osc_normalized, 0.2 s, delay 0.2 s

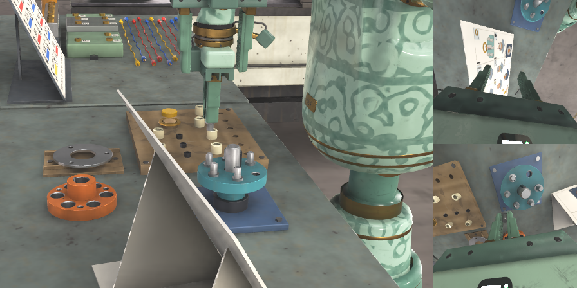R 361 108 140, 0 -1 -100, -3 100 -1, 11. L 411 384 303, -1 -9 -100, -100 -1 1, 59. Base. Camera 565 1196 515, -18 -91 -36, -98 18 4

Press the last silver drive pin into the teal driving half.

[-0.145, 0.155, -0.041, 0.000, 0.000, 0.000, 1.00, 0.000, 0.000, 0.000, 0.000, 0.000, 0.000, -0.08, 0.000, 0.000, 0.000]
